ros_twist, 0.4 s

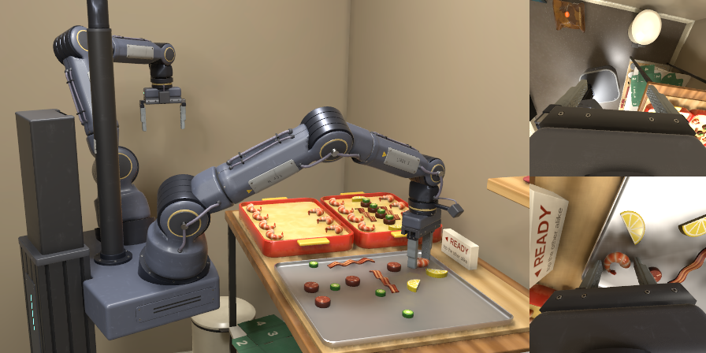R 598 -387 32, 0 0 -100, -97 -25 0, 58. L 310 432 265, 0 0 -100, 96 -27 0, 110. Base. Camera -488 -1331 601, 54 80 -25, 83 -56 0

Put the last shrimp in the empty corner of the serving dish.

right_twist: {linear: {x: 0.000, y: 0.000, z: 0.000}, angular: {x: 0.00, y: 0.00, z: 0.00}}
right_gripper: {position: 0.044}
left_twist: {linear: {x: 0.000, y: 0.000, z: 0.000}, angular: {x: 0.00, y: 0.00, z: 0.00}}
left_gripper: {position: 0.110}
cmd_vel: {linear: {x: 0.000, y: 0.000}, angular: {z: 0.000}}
